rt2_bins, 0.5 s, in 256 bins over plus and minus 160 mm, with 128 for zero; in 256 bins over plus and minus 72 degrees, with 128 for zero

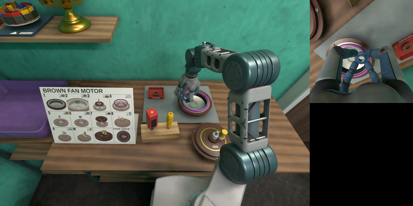R 591 94 930, 0 0 -100, 94 35 0, 34, tips 0 -27 157, 27 0 157, 0 26 157, -26 0 157. Base. Head 9 51. Camera 15 176 1555, 62 10 -78, 16 -99 0

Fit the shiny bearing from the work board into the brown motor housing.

0 148 84 109 128 128 128 225 128 128 128 128 128 128 128 128 128 128 128 128 128 128 128 128 128
